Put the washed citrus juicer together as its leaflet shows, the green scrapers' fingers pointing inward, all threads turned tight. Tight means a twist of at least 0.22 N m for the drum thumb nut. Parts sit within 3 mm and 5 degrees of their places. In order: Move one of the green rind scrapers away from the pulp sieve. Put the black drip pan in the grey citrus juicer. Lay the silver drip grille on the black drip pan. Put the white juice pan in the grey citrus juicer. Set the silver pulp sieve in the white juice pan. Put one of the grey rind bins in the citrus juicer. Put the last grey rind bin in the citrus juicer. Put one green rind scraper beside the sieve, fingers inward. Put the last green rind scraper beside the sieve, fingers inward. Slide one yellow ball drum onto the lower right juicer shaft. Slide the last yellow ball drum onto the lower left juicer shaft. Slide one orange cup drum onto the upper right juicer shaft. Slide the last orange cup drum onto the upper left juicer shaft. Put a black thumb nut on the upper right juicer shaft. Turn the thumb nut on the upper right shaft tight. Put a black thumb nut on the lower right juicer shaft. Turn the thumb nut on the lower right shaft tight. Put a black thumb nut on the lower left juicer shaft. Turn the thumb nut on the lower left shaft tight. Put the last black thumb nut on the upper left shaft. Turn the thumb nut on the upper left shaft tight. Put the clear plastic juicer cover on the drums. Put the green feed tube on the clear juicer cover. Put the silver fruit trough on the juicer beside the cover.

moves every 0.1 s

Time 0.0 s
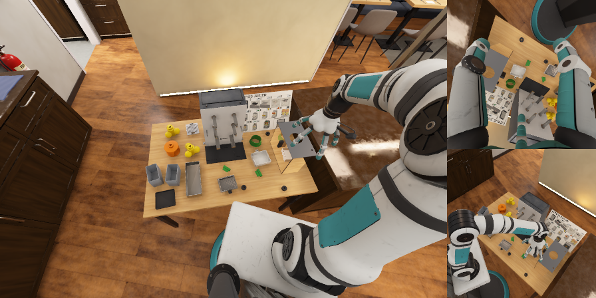C558 R598645355500600500404500528158t500410647i585472647m553573647r447573647l415472647e566532272 E516558

R500499498
R498503500t500504500i496501500m498497500r502497500l504501500
R495508501500498500500t500507500i493502500m496494500r504494500l507502500
R490515503499497501500t500510500i491503500m494492500r506492500l509503500
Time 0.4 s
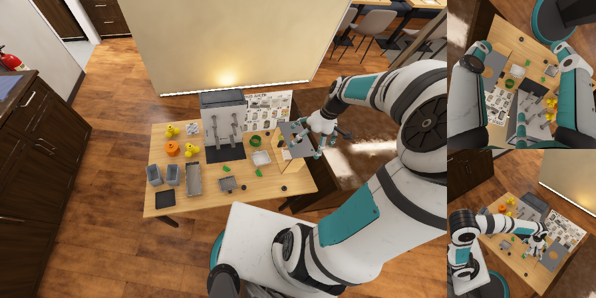C558 R596648356500600499403500526153t500416647i580474647m550568647r450568647l420474647e566532273 E516558

R485521505498496501500t500510500i490503500m494492500r506492500l510503500
R481527508498495501500t500509500i490503500m494492500r506492500l510503500
R478531508498495501500t500506500i490504500m494491500r506491500l510504500
R477532508498495501500t500505500i490504500m494491500r506491500l510504500
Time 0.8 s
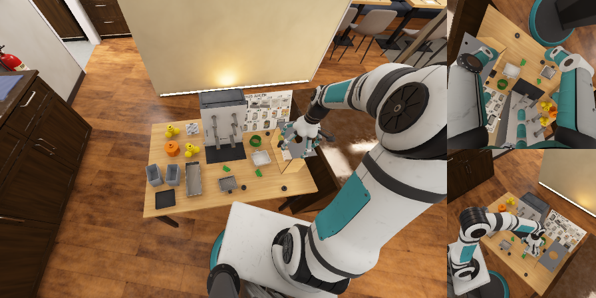C558 R587661359499600495402500519129t500426647i568478647m542558647r458558647l432478647e567536282 E516558

R476532508499495501500t500505500i490504500m494491500r506491500l510504500
R475533508499495501500t500507500i490503500m493491500r507491500l510503500
R475533508499495501500t500507500i489503500m493491500r507491500l511503500
R476533508499495501500t500508500i489503500m493491500r507491500l511503500
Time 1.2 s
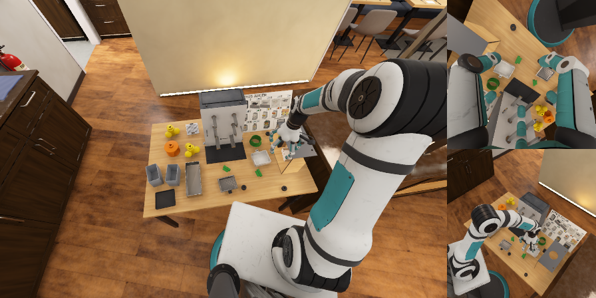C558 R576676363498600493401499511106t500434647i556482647m534547647r466547647l444482647e566541294 E516558

R476532508500495500500t500508500i489503500m493491500r507491500l511503500
R475532508500495500500t500509500i489504500m493491500r507491500l511504500
R475533507500495501500t500509500i489504500m493491500r507491500l511504500
R475533507500495501500t500509500i489504500m493490500r507490500l511504500
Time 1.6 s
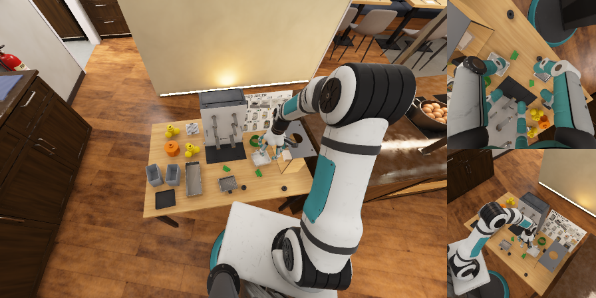C558 R566690367499600491400499504084t500444647i545486647m527538647r473538647l455486647e562549306 E516558

R475532507500495501500t500510500i494502500m497495500r503495500l506502500
R475532507500496500500t500510500i494502500m497495500r503495500l506502500
R475532506500496500500t500511500m498497500r502497500
R475532506501495501500t500506500
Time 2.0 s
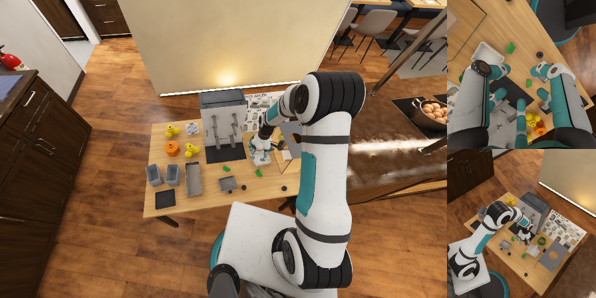C558 R553706371499600490400499496063t500458647i536488647m523531647r477531647l464488647e557559317 E516558

R475532505501495501500t500506500
R474532505501496500500t500503499i496501499m497496499r503496499l504501499
R474532505501496500500t500506498i491503497m495493497r505493497l509503497
R474532505501495500500t500502500i500500499m500500499r500500499l500500499
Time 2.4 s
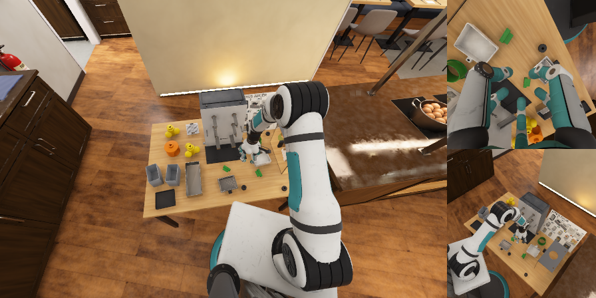C558 R543720373500600491401499490055t500462646i532489646m520527646r480527646l467489646e549571325 E516558

R475533505501495500500i503499500m502502500r498502500l497499500
R475533505502496501500
R474532504502495501500r499502501
R474532503502495500500i501500501l499500501
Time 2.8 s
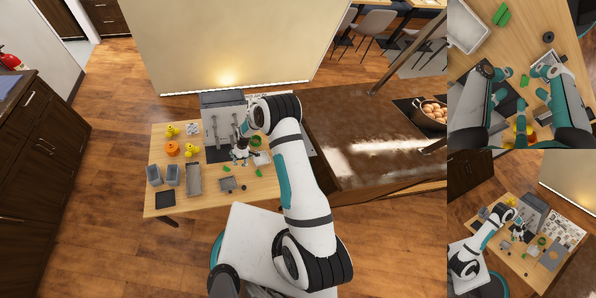C558 R529737376500600492402499481057t500463647i535489646m522529646r478529646l465489646e542584330 E516558

R474532504503495500500m500501501
R474532503503495501500
R474532503503495501500
R476530503503495501500
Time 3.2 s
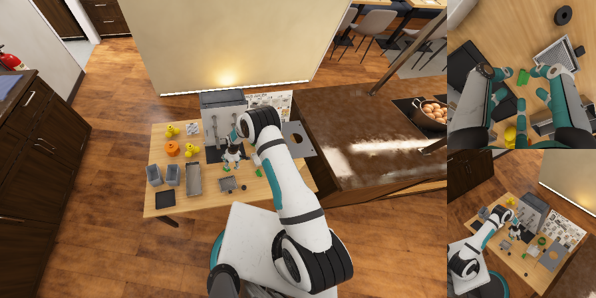C558 R518752378501600496404500474058t500463647i535489647m522530647r478530647l465489647e533598332 E516558

R479526501503495501500
R483520500503496501500
R488514500503497501500
R493508500
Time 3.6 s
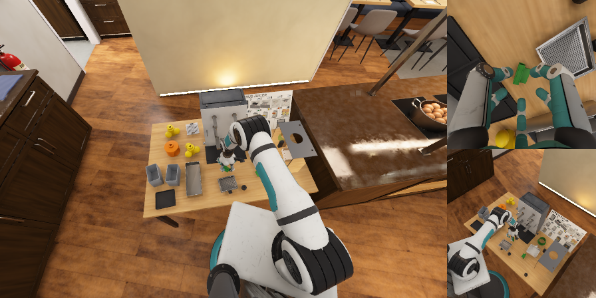C558 R511760379500600499405500468058t500463647i535489647m522530647r478530647l465489647e529608332 E516558

R497502500501499500500
R500499499
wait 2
R501499499
hold
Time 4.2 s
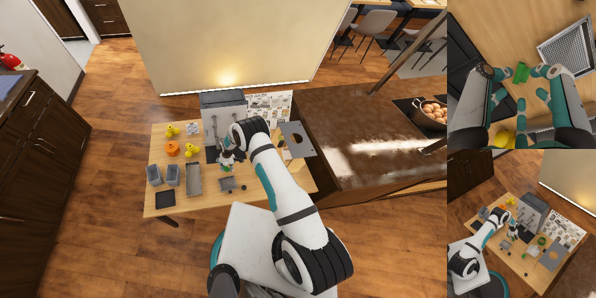C558 R510761379500600500405500468058t500463647i535489647m522530647r478530647l465489647e528609332 E516558

hold
R501498498
hold
hold
R501499499
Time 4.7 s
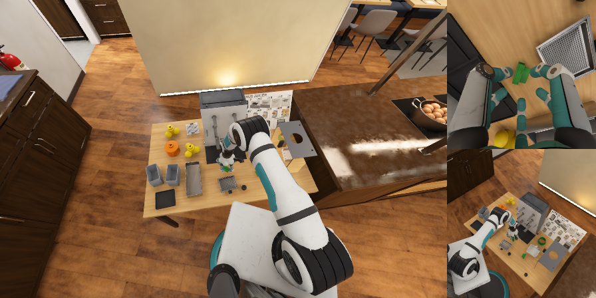C558 R511761379500600500405500468058t500463647i535489647m522530647r478530647l465489647e528609332 E516558

R501503499
R501509499
R501515499
R501518500
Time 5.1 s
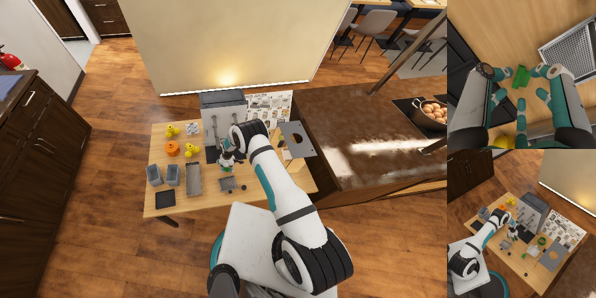C558 R511766379500600500405500468058t500463647i535489647m522530647r478530647l465489647e528613333 E516558

R501518499
R501516499501501501500
R501511499
R501506499500500500500
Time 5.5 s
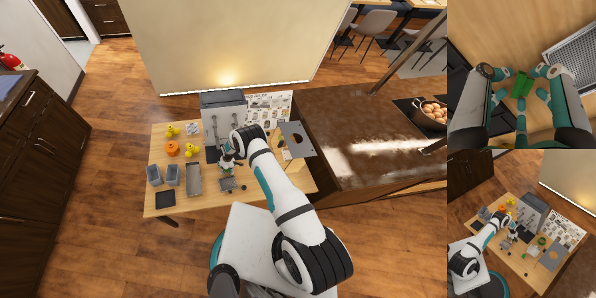C558 R511772379499600500405499469058t500463647i535489647m522530647r478530647l465489647e528620333 E516558

R500502499
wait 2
R501499499
Rt500502500i498500500m499498500r501499500l502500500
Rt500506500i494502500m497495500r503496500l506502500
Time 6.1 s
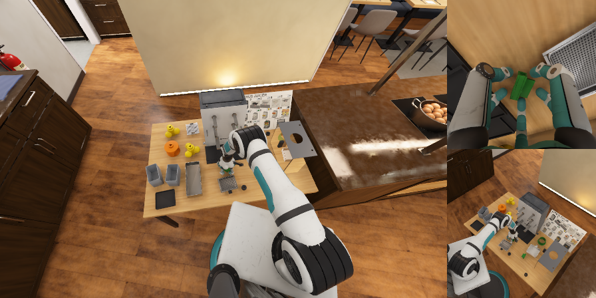C558 R511773379500600500405500468057t500463647i535489647m522530647r479530646l465489647e528621333 E516558

Rt500509500i491503500m495493500r505493500l509502500
Rt500511500i490503500m493491500r506491500l511503500
Rt500506500i494502500m495494500r506491500l507502500
Rt500506500i499500500m496495500r500500499l506502500
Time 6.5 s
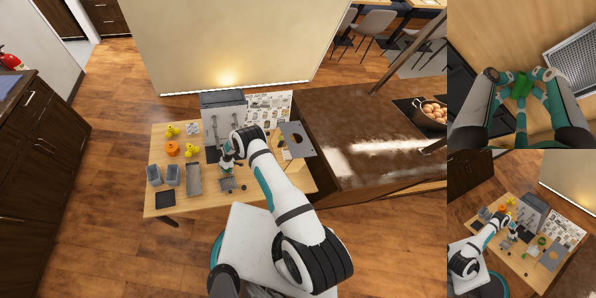C558 R511773379500600500405500468039t500473647i528491648m516522647r482524648l474491647e528621333 E516558

Rt500505497i491503496m496494497r505493496l506502497
Rt500515493i478507489m489484490r513483489l519507490
Rt500521487i468510480m483476481r520473481l528510481
R500497499t500522487i467511479m482475480r521473480l528510481
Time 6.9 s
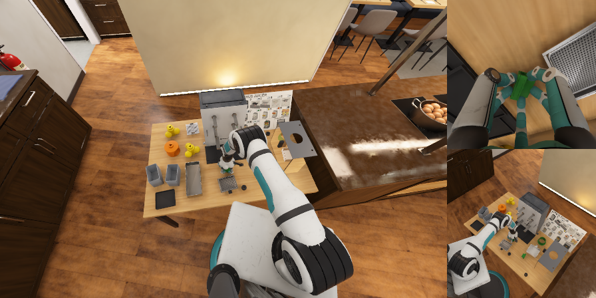C558 R511773379500600500405500468036t500476646i527491647m515520647r483523646l477492646e528621333 E516558

R500493499i467511479m481474480r521473480
R500489499t500522487i465512477m481473478r522472478l528512481
R501487499
R501485499m481472477r523472478
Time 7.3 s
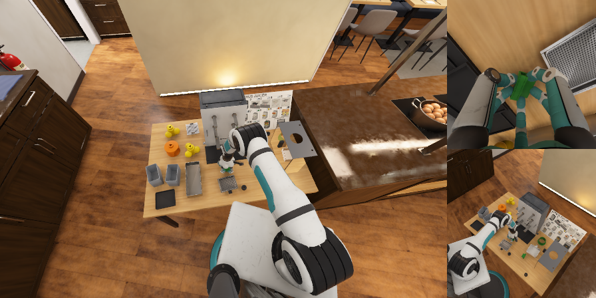C558 R511769379500600500405500468034t500477645i527491646m514520646r483522646l479491645e528617333 E516558

R501484499l528513481
R500485499
R500488499
R501493499
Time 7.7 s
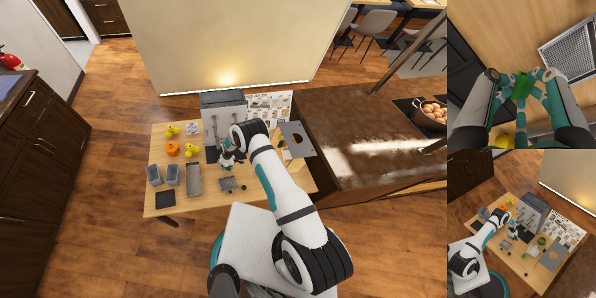C558 R511764379500600500405500468034t500477645i527491646m514520646r483522646l479492645e528611333 E516558

Rr524473478l527514481
hold
hold
R506498494500502500500
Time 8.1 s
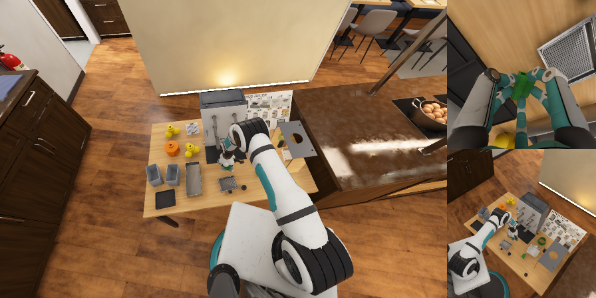C558 R511763379500600500405500468034t500477645i527491646m515520646r484523646l479492645e528611333 E516558

R513498489499505500500
R520497483499508500500
R526497477498510499500
R532496472498512499500
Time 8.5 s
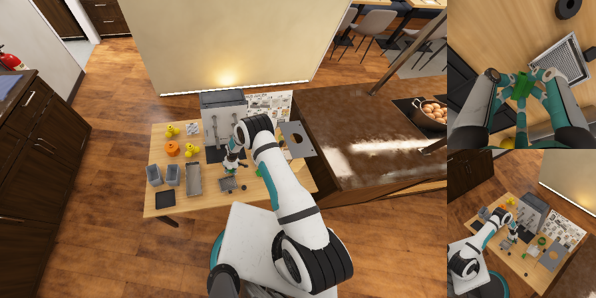C558 R519763372500600498402500479034t500477645i527491646m515520646r484523646l479492645e532607333 E516558

R536495468498514499500
R538494465499515499500
R538494463499516499500
R538493463499516499500i466513477l526514482
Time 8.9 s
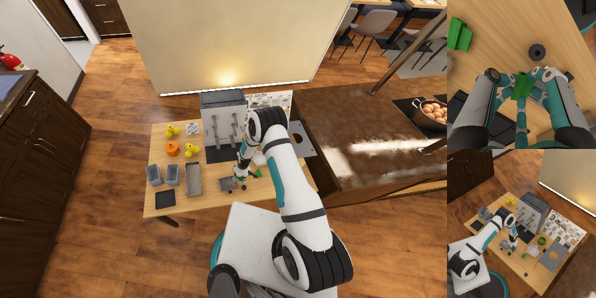C558 R533761359501600496400500499034t500477645i527491646m515520646r484523646l479492645e541599334 E516558

R537493463500515499500
R536494462501515499500
R536496462501515500500
R535501461501516500500
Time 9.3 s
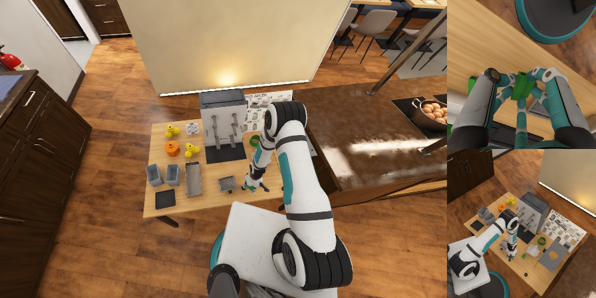C558 R552758341500600497403501526034t500477645i527491646m515520646r484523646l479492645e552594335 E516558

R532505462502516500500
R524512470502512499500t501521488i466514477l525514482
R515517479502508499500
R508516488501505500500
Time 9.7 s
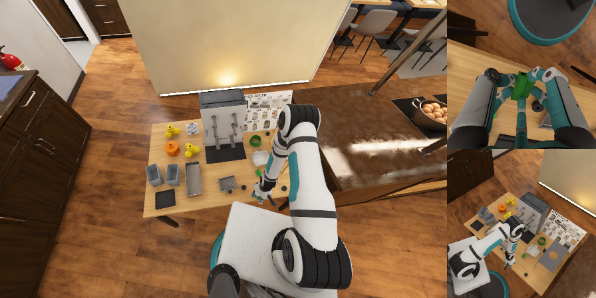C558 R562764328500600500410500544035t500477645i527491646m515520646r484523646l479493645e562599336 E516558

R504512495
R501506498500501500500
hold
hold
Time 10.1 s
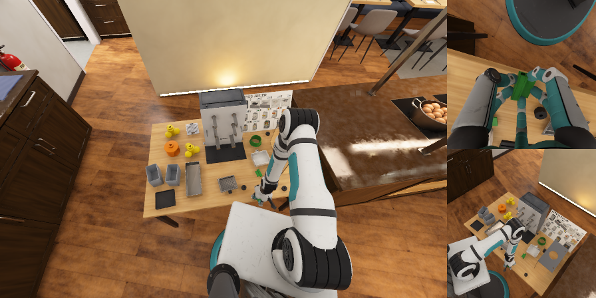C558 R563767327500600500411500546035t500477645i527491646m515520646r484523646l479493645e564603337 E516558

hold
R501500499
Rt501520489m480472476l524514483
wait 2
R500502499
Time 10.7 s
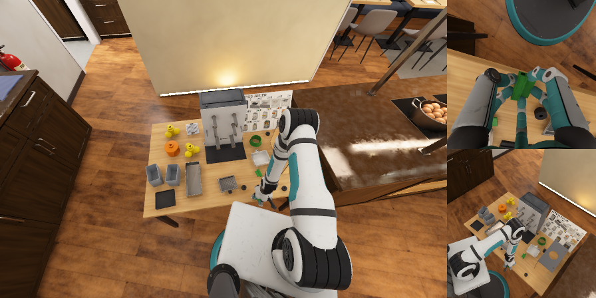C558 R563767327500600500411500546035t500477645i527491646m515520646r484523646l479493645e564603337 E516558

R501505499500500502500
R501507499500500503500
R502509499500500503500
R502509499500500502500
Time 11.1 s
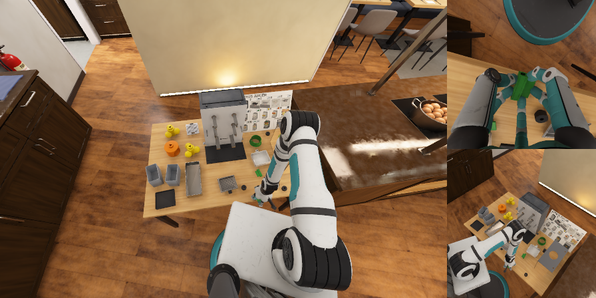C558 R563770327497600500411498546035t500477645i527491646m515520646r484523646l479493645e566607337 E516558

R501508498500500502500
R500505499t501520489i466515476m479472476l523514484
R501503499
Rt501519489
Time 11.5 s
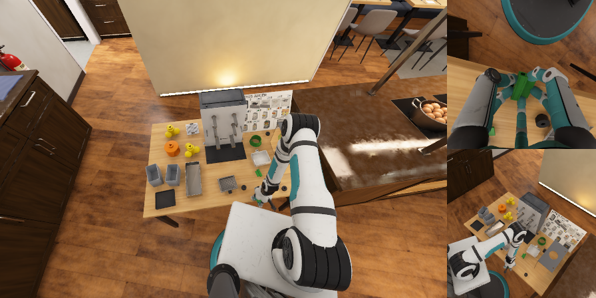C558 R563773327495600499411496546035t500477645i527492646m515520646r484523646l479493645e568610337 E516558

R500500499
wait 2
Rt501515492i473511483m484477483r519479484l518510489
Rt500505498i490504496m494491496r507492496l506504497
Rt500499500i500500501m500500501r500500501l499500500
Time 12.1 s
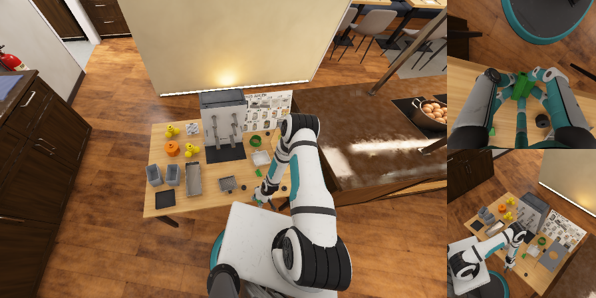C558 R563773327495600500411496546035t500477645i527492647m515521646r483523646l479492645e568610338 E516558

Ri501500500m500501500r499500500
Rr499500500l499500500
R501501499t500500499i500500499m500500499r499500500
Rt500497500i502499499m501502499r498502500l497500500
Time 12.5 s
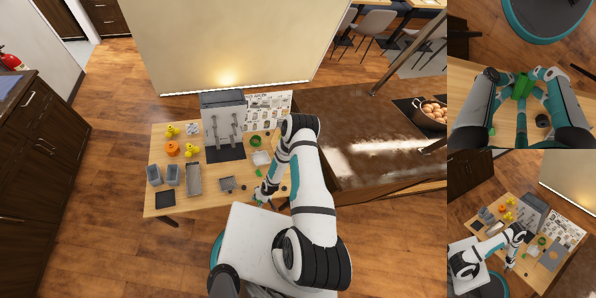C558 R563773327495600500411496546039t500475645i530491647m517523647r483525646l477492645e568610338 E516558

Rt500492500i505498499m504506499r495505500l491498501
Rt500488501i509496499m506509499r493509500l485496501
Rt500491501i506497500m505506500r492510500l484496502
Ri502499501l485496502
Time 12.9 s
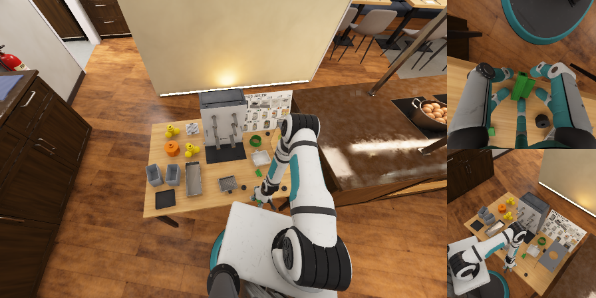C558 R563773327495600500411496546060t500464646i537488646m522530646r476533646l468489645e568610338 E516558

Rr496505500l487497502
Rr501499500l488497502
Rr503496501l490497503
Rr504495501
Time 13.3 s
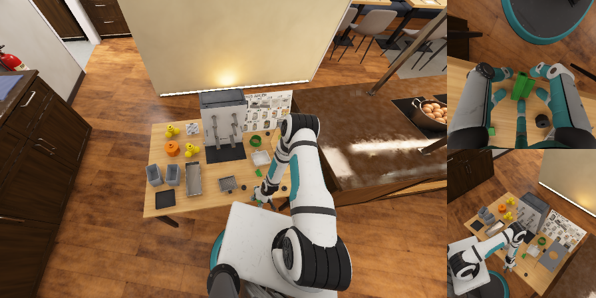C558 R563773327495600500411496546060t500463647i536488647m522530646r476533647l463488645e568610338 E516558

Rr503496500l492498503
hold
R501500499t500497500i502499499m501502500r500500499l491498503
R501496499t500494500i505498500m503505501r497504500l487496503
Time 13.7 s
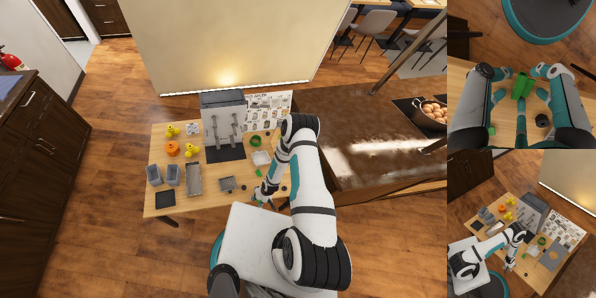C558 R563773327495600500411496546060t500462647i536488647m523531646r478530646l461488646e568609338 E516558

R501491500t500491500i508497500m505507500r495508500l483495502
R500481500499501500500t500489500i510497500m506509500r493509500l487496500
R497470501499502499500t500489500i511497500m507510500r493510500l495498499
R489461502498503498500t500489500i512497500m507510500r493510500l497499499
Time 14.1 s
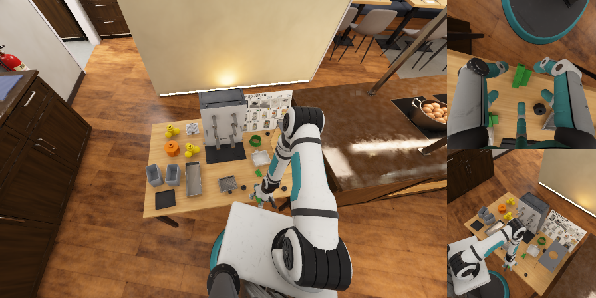C558 R563765327496600499412497548081t500451647i546485647m528539647r472539646l446483648e566601336 E516558

R479456503497504497500t500489500i512496500m507510500r493510500l496498499
R466455503497504497500t500489500i512496500m507510500r493510500l493497499
R457459504497505497500t500489500i511496500m507510500r493510500l491497500
R460468502497504497500t500489500i511496500m507510500r493510500l489496500
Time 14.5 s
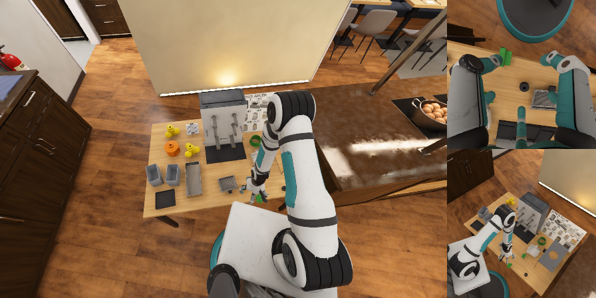C558 R546744330501600494416504554113t500435647i561480647m538552647r462552647l439480647e549582330 E516558

R467477499498502498500t500489500i511496500m507509500r493510500l489496500
R470480499500501498500t500488500i511496500m507509500r493509500l489496500
R463478499500502498500t500489500i511497500m507509500r493509500l489497500
R455474497500502498500t500491500i508498500m505507500r495507500l492498500
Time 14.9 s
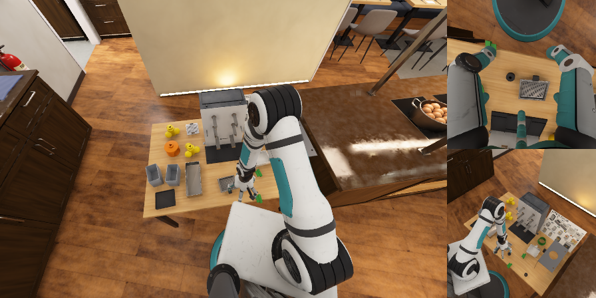C558 R530734329504600493418507557141t500421647i575476647m546563647r454564647l425476647e534572322 E516558

R451472495500502498500
R451472493
R451473491500501500500
R452473489500501500500t500501500
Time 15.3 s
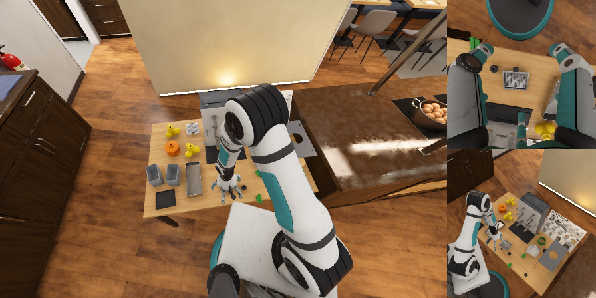C558 R511724327506600494419509558148t500417647i577475647m548566647r452566647l423475647e521563309 E516558

R453472485500502500500
R453472482
R455472479501501501500
R457472476502501501500
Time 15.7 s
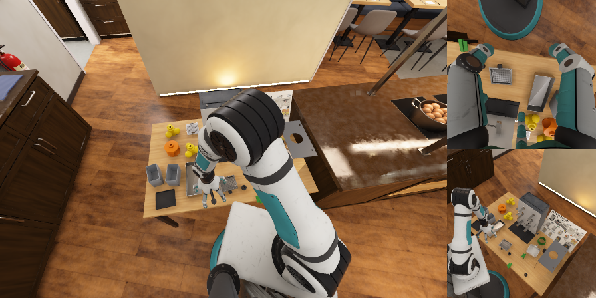C558 R488710318507600496421508560148t500418647i577475647m548566647r452566647l423475647e514555294 E516558

R458473474502502502500
R459473472502502503500
R461473471502502503500
R462473471502502503500
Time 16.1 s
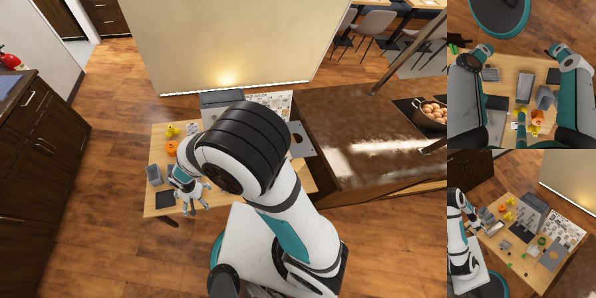C558 R469698306503600499422503563148t500418647i577475647m548566647r452566647l423475647e512548280 E516558

R466475473501502503500
R471479476501502503500
R478483482501502502500
R485488487
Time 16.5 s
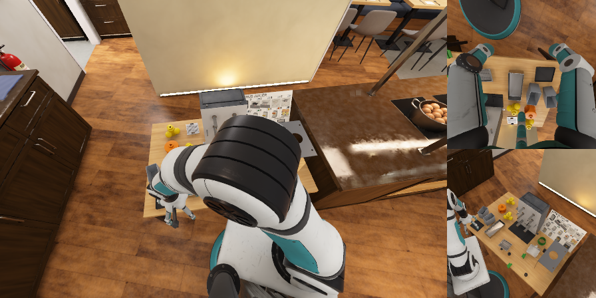C558 R457689297501600502424499565148t500418647i577475647m548566647r452566647l423475647e512545272 E516558

R492494493500500501500
R498498498500500501500
R501499500
hold
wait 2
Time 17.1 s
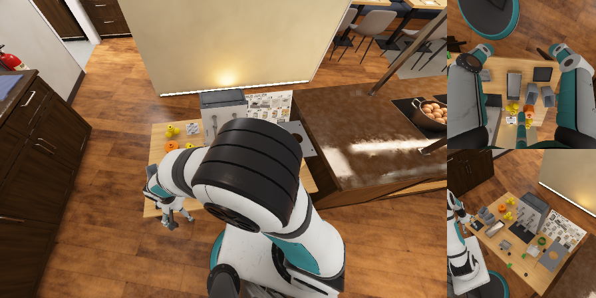C558 R455688296500600502424499565148t500418647i577475647m548566647r452566647l423475647e513544270 E516558

hold
R501500501
hold
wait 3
R501502500e499504500
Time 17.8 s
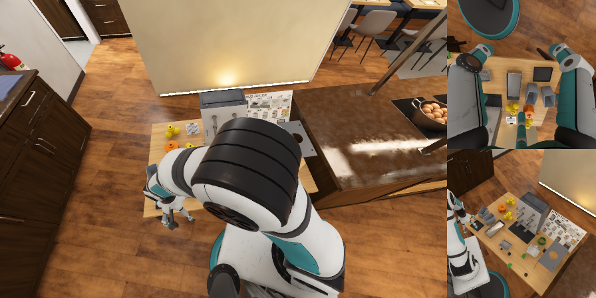C558 R455689296500600502424499565148t500418647i577475647m548566647r452566647l423475647e512544270 E516558

R501507500e499509500
R501511500e499513500
R501515500e499516500
R502519499e499520501
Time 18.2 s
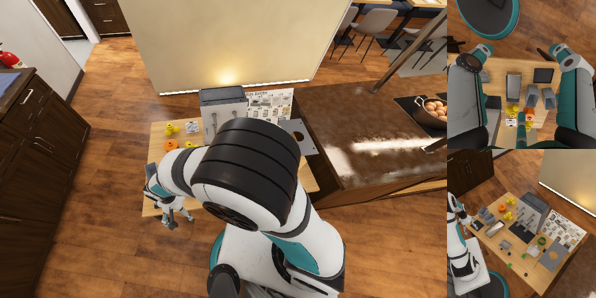C558 R455689296500600502424499565148t500418647i577475647m548566647r452566647l423475647e512544270 E516558

R502522499e498522501
R501524500e496524502
R501523500e496523502
R501520500e498521501
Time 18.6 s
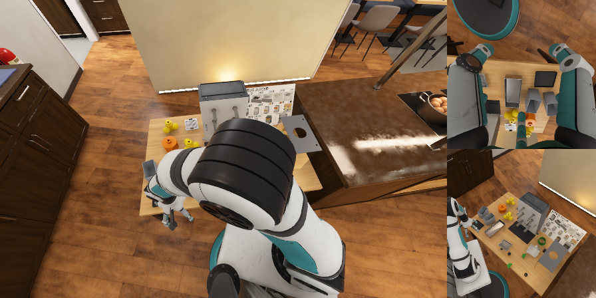C558 R455690296500600502424499565148t500418647i577475647m548566647r452566647l423475647e511544271 E516558

R501519500e499521500
R501519500e499521500
R501519500e499521500
R501519499e499521500
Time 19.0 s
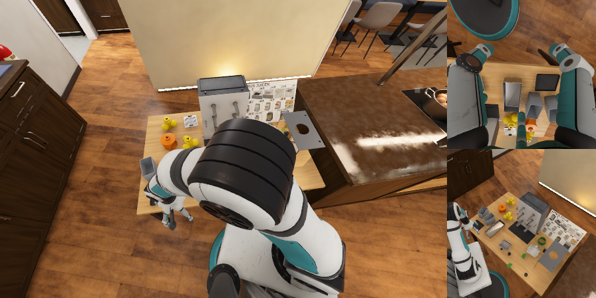C558 R455690296500600502424499565148t500418647i577475647m548566647r452566647l423475647e511545271 E516558

R501520499e499521500
R501520500e498522501
R501519500e499521501
R501518500e500520500
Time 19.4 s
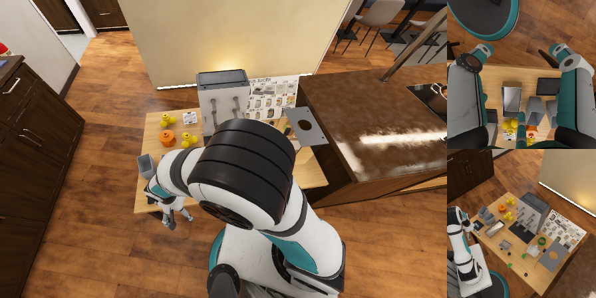C558 R455690296500600502424499565148t500418647i577475647m548566647r452566647l423475647e511544271 E516558

R501519500e499521500
R501519500e499521500
R501520500e499521501
R501519500e499521500
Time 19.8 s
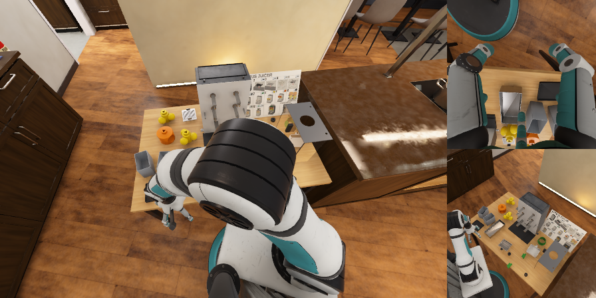C558 R455690296500600502424499565148t500418647i577475647m548566647r452566647l423475647e511544271 E516558

R501519499e499521500
R501519499e499521500
R501520500e499521501
R501519500e499521501
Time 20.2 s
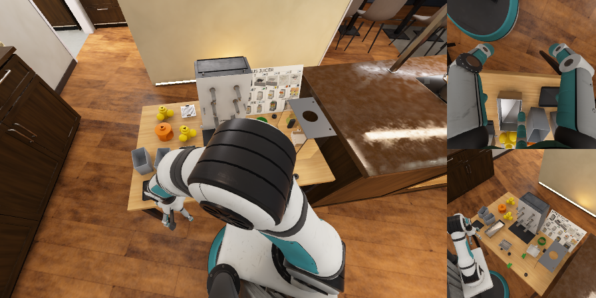C558 R455690296500600502424499565148t500418647i577475647m548566647r452566647l423475647e511544271 E516558

R501519500e499521501
R501520500e499521501
R501519500e499521500
R501519500e499521500
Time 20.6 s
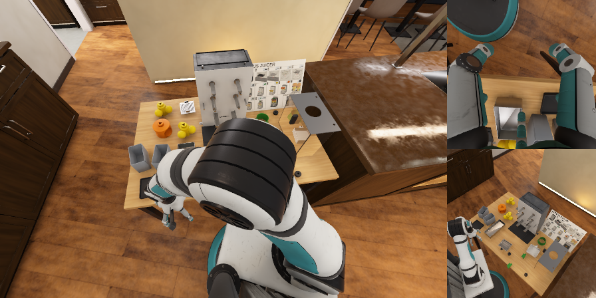C558 R455690296500600502424499565148t500418647i577475647m548566647r452566647l423475647e511544271 E516558

R501520500e499521500
R501519500e499521500
R501515500e501519499
R501511499e503516499
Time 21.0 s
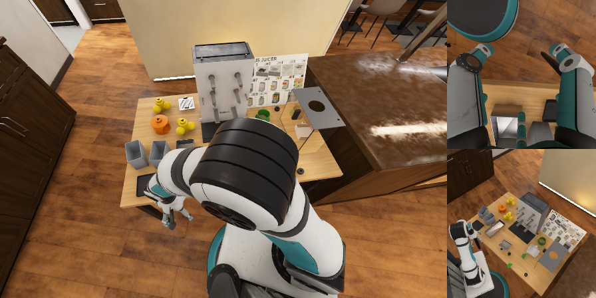C558 R455689296500600502424499565148t500418647i577475647m548566647r452566647l423475647e512544271 E516558

R501507499e501511499
R500503500
hold
hold
